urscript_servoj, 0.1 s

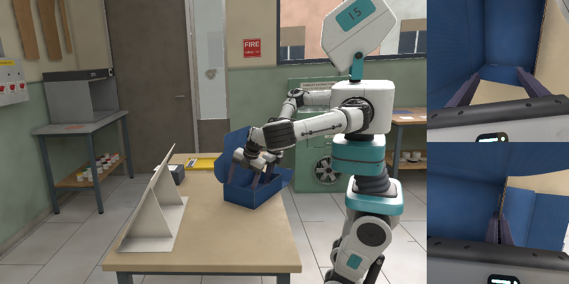R joints 89 8 -115 97 -107 68 106, 432 -2 817, 21 -4 -98, -19 -98 0, 3. L joints 87 58 -104 117 -115 61 -26, 479 221 880, 34 -11 -93, -94 2 -34, 95. Torso joints 386. Base. Camera -14 1341 1427, 46 -85 -27, -88 -47 -5
servoj([1.5541, 0.1331, -2.0069, 1.6862, -1.8678, 1.1849, 1.8495]) # right
rq_move(250) # right
servoj([1.5241, 1.0056, -1.8194, 2.0421, -2.0094, 1.0731, -0.4456]) # left
rq_move(66) # left
set_torso([0.386])
set_base([0.000, 0.000, 0.0000])

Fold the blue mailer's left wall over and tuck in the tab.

servoj([1.5482, 0.1419, -2.0144, 1.6842, -1.8728, 1.1762, 1.8391]) # right
rq_move(255) # right
servoj([1.5284, 0.9510, -1.8497, 2.0241, -2.0559, 1.1289, -0.4034]) # left
set_torso([0.385])
